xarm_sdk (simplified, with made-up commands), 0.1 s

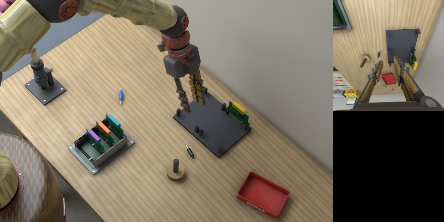R 599 226 157, 19 -29 -94, 82 57 -1, 36. Camera 383 -668 1483, 9 55 -83, 99 -14 1
arm.set_servo_cartesian([599.1, 225.8, 156.6, -179.2, 20.5, 125.3])
arm.set_gripper_position(229)

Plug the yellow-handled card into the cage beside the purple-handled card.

arm.set_servo_cartesian([650.2, 228.2, 156.7, -180.1, 20.9, 125.4])
